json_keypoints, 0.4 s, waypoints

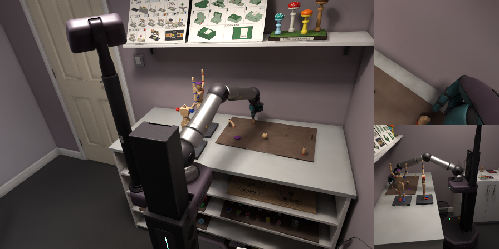R 801 -167 67, 0 0 -100, 100 -6 0, 9, tips 15 29 124, 15 64 126, 6 44 74, -10 40 66, -21 39 59. Base. Camera -644 -398 859, 77 39 -50, 39 -91 -10
{"arm": {"points": [800.6, -167.2, 187.1, 786.2, -165.7, 67.0, 815.6, -167.5, 67.1], "thumb": [15.1, 29.5, 124.5], "index": [15.2, 63.9, 125.6], "middle": [6.3, 44.0, 74.5], "ring": [-9.9, 40.0, 65.7], "little": [-21.3, 39.0, 59.5]}, "base": [0.0, 0.0, 0.000]}

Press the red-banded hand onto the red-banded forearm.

{"arm": {"points": [800.7, -164.5, 154.5, 785.9, -163.8, 34.5, 815.9, -166.2, 34.5], "thumb": [15.0, 28.9, 124.8], "index": [14.6, 64.6, 125.8], "middle": [6.1, 43.8, 74.0], "ring": [-10.0, 40.1, 66.2], "little": [-21.0, 39.1, 59.8]}, "base": [-0.1, 0.1, 0.000]}
